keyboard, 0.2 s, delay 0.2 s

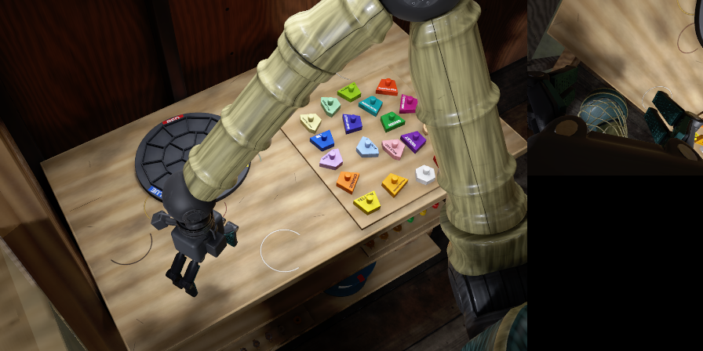R -145 1029 539, 0 100 0, 56 0 83, 112. Base. Camera 1188, -3 81 58, 100 4 0

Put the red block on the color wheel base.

B 38 -1 -3.9
